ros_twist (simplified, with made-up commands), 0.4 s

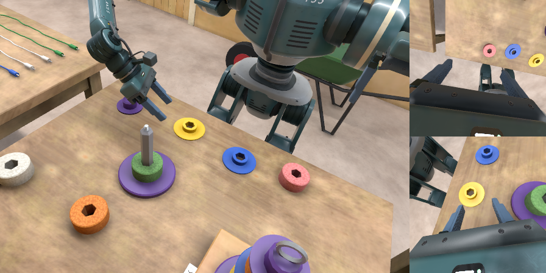R 347 -177 88, -28 63 -72, 92 40 0, 63. L 303 280 303, 0 0 -100, 0 -100 0, 110. Base. Camera 814 147 567, -65 -27 -71, -50 86 14

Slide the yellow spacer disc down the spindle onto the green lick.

right_twist: {linear: {x: -0.073, y: 0.066, z: -0.011}, angular: {x: -0.06, y: -0.01, z: 0.09}}
right_gripper: {position: 0.063}
left_twist: {linear: {x: 0.000, y: 0.000, z: 0.000}, angular: {x: 0.00, y: 0.00, z: 0.00}}
left_gripper: {position: 0.110}
cmd_vel: {linear: {x: 0.000, y: 0.000}, angular: {z: 0.000}}
